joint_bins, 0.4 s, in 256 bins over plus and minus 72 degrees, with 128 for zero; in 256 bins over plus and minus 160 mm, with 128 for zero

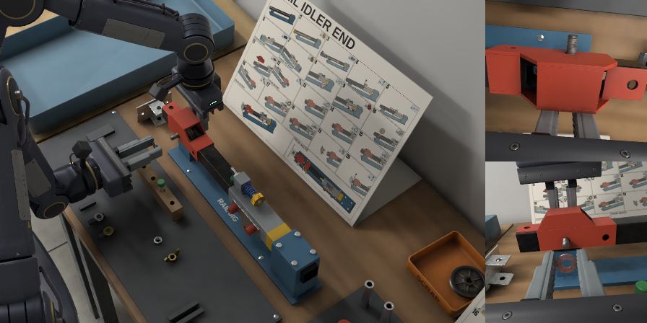R joints -70 73 -14 116 -116 78 -6, 445 85 75, 100 0 -7, 0 -100 0, 23. L joints -18 48 -3 75 -19 64 26, 555 85 78, 0 0 -100, 0 100 0, 13. Torso joints 506. Base. Camera 54 -800 1206, 36 52 -78, 82 -57 0

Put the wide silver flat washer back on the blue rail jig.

130 131 126 125 126 129 129 0 128 128 128 128 128 128 128 0 128 128 128 128
